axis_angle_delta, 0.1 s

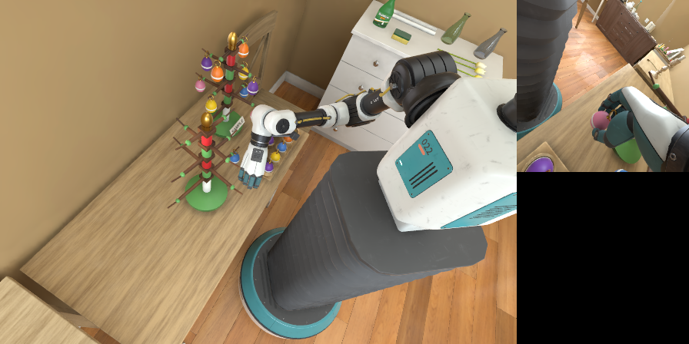R 283 -232 95, 1 2 -100, 30 95 2, 32, tips 15 22 124, 21 69 126, 4 70 125, -12 63 122, -28 65 109. Base. Camera 468 216 904, -21 -50 -84, -98 14 16

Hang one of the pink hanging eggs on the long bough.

position: -0.3 -0.9 2.5; rotation: 0.03 0.06 1.00 8.6; gripper: 1.7; thumb: 0.1 1.2 -0.2; index: 0.0 -0.7 -0.2; middle: 0.0 -0.2 0.0; ring: 0.0 0.0 0.0; little: 0.0 0.1 0.0
base: 0.0 0.0 0.0
